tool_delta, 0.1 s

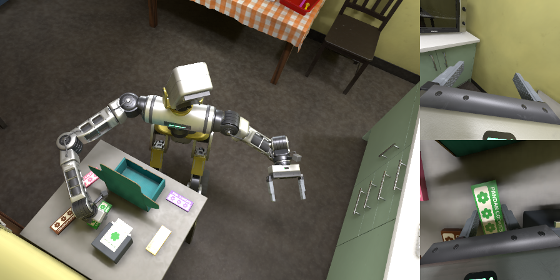R -328 1413 422, 9 98 19, 90 0 -43, 49. L 416 1099 416, 11 24 -96, -99 -6 -13, 110. Base. Camera 1435, 10 86 50, 99 -11 0

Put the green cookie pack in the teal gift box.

R508497471496499505498 L482524512495497502466 B500500500
